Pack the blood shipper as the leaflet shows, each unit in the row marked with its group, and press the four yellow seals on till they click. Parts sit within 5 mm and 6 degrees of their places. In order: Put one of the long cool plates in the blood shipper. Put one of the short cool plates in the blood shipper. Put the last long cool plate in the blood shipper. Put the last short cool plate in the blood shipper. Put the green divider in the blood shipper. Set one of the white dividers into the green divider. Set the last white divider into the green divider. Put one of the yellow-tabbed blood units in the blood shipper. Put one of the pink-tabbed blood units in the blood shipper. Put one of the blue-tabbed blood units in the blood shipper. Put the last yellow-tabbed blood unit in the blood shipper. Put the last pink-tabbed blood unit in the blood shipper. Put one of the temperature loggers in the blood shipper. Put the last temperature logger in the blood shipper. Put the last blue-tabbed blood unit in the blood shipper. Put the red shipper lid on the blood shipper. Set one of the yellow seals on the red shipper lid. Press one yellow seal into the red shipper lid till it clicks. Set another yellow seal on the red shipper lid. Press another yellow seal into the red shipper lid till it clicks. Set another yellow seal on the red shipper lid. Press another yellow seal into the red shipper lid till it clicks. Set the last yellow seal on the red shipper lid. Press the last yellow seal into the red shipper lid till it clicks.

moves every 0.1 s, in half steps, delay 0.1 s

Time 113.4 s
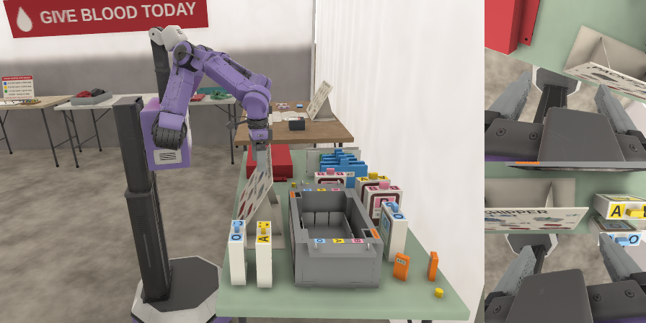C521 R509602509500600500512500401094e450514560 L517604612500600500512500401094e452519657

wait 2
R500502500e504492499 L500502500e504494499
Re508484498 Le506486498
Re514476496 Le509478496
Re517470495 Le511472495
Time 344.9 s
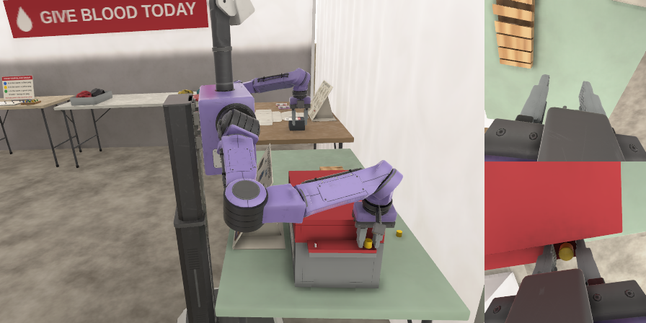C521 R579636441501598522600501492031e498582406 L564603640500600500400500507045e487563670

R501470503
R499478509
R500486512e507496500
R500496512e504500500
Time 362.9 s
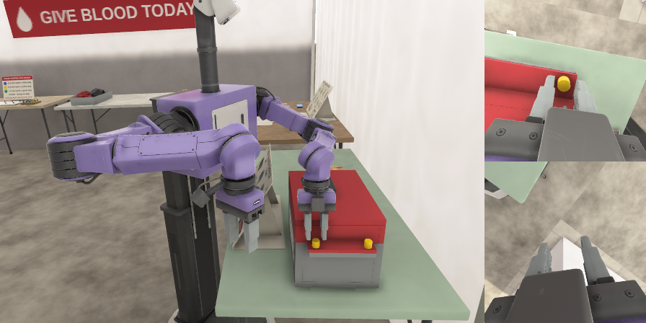C521 R495603400500600500572500430045e412552410 L544630441498598480400500507031e563583534

hold
hold
L500500500500500500469
hold
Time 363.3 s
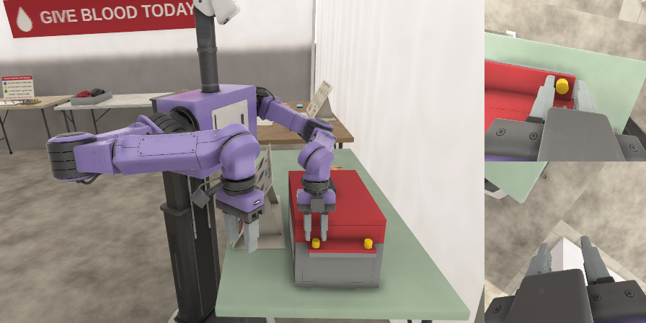C521 R495603399500600500572500430045e412552410 L543630440498598480400500507016e562583533

hold
hold
hold
L500508500
L500516500
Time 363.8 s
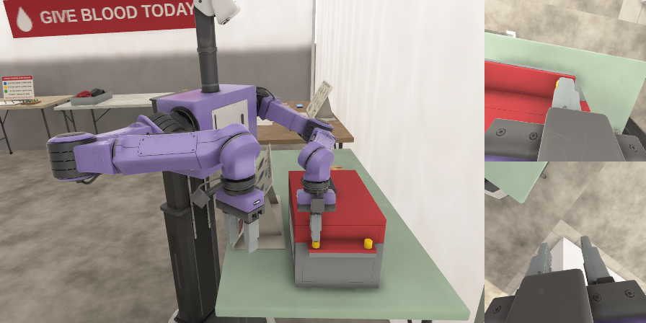C521 R495603399500600500572500430045e412552410 L543630440498598480400500507000e562583533

L500522500
L500522500
L502526498
L502528498e494518501
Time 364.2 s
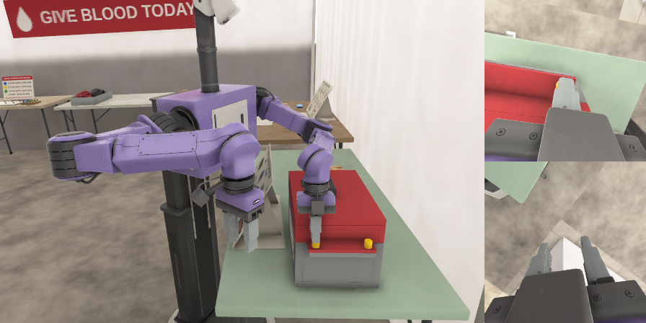C521 R495603400501600500572499430045e412552410 L543631440499598479400500507000e562583533

L501528496
L502526498
L502514498
L502504500
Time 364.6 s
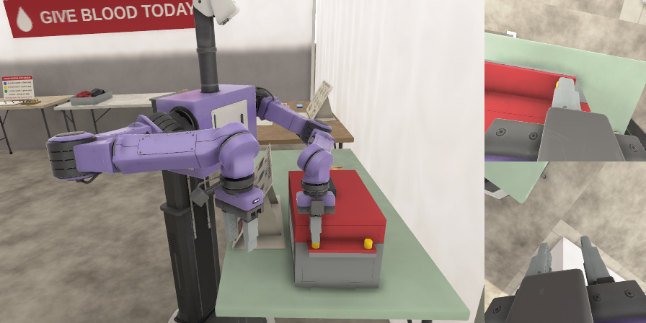C521 R495603400501600500572499430045e412552410 L543632440499598479400500507000e562584533

L502502500
hold
L500502500
hold
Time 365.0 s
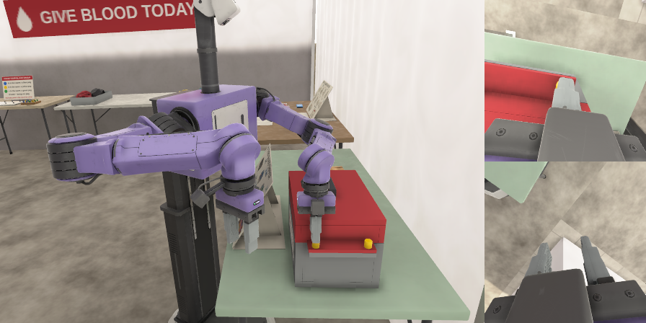C521 R495603399500600500571500430045e412552410 L543632440498598480400500507000e562583533

hold
L503478504500500500540
L503452508500500500540e511480505
L508420517500500500540e519468510
L510402527500500500540e527458519
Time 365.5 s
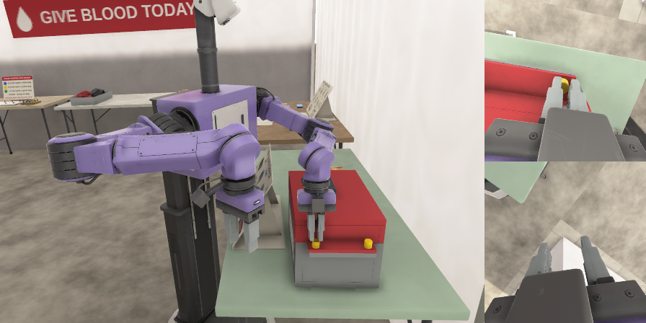C521 R495603399500600500572500430045e412552410 L544627441498598480400500507040e564580534

L515392538500500500540e531452524
L518388544500500500526e534442528
L518390546e532438530
L516394544e528438529
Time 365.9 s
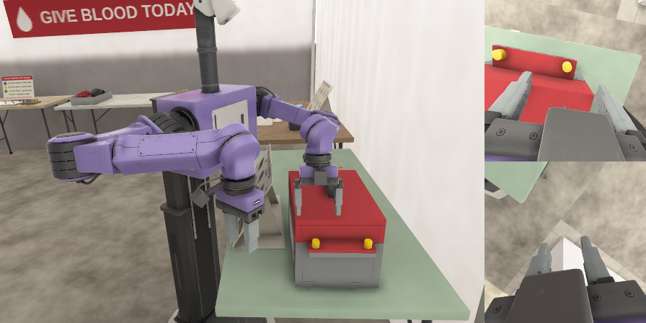C521 R495603399500600500572500430045e412552410 L546611446499598479400500507094e568574537

L513410539e521446525
L512428531e515458518
L509456519
hold
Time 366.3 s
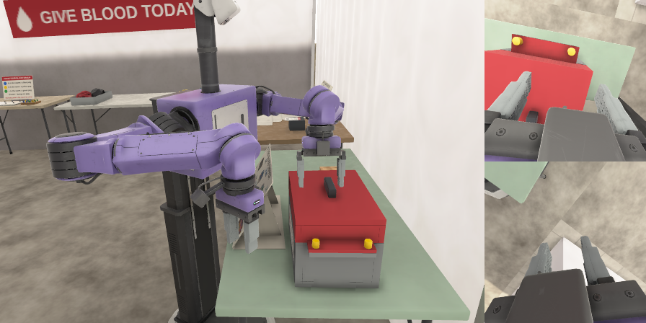C521 R495603400500600500572500430045e412552410 L549594454499598479400500507094e573564542

hold
hold
hold
hold
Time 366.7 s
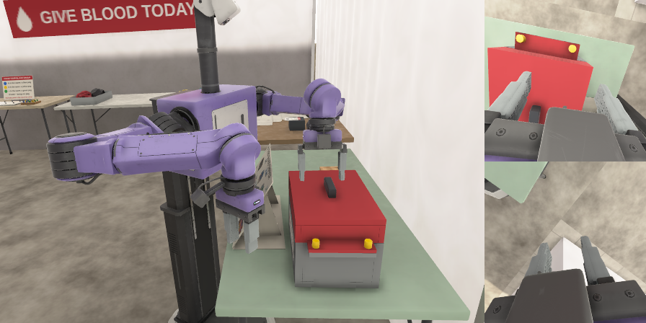C521 R495603399500600500572500430045e412552410 L549592454498598480400500507094e573563542

hold
hold
hold
hold
